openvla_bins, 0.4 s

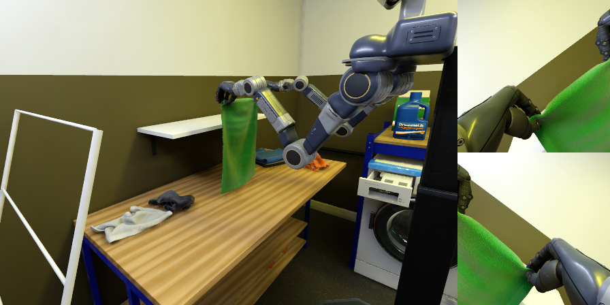R 142 -291 1279, -62 61 50, -66 -75 11, 0, tips 15 34 124, 21 50 125, 5 49 126, -12 47 122, -27 49 109. L -16 -235 1107, -37 53 76, 42 83 -37, 1, tips 15 -34 125, 22 -50 126, 5 -50 126, -13 -47 122, -28 -49 110. Base. Camera 1354, -3 -96 -28

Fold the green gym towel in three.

128 128 128 128 128 128 0 128 128 128 128 128 128 128 128 128 128 128 128 128 128 128 128 128 128 128 128 128 0 128 128 128 128 128 128 128 128 128 128 128 128 128 128 128 128 128 128
